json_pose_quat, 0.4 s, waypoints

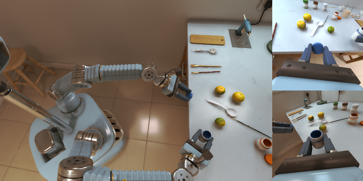R 493 -536 66, 91 22 -34, 23 -97 0, 40. L 583 -355 54, 48 -71 -51, -83 -57 0, 39. Camera 218 -514 704, 25 44 -86, 81 -59 -6
{"right": {"position": [0.493, -0.536, 0.066], "rotation": [0.067, -0.815, -0.093, -0.569], "gripper": 0.040}, "left": {"position": [0.583, -0.355, 0.054], "rotation": [0.230, 0.770, -0.406, 0.436], "gripper": 0.039}}

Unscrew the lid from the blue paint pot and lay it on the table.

{"right": {"position": [0.497, -0.570, 0.037], "rotation": [0.053, -0.816, -0.075, -0.571], "gripper": 0.030}, "left": {"position": [0.603, -0.389, 0.038], "rotation": [0.244, 0.756, -0.406, 0.452], "gripper": 0.030}}
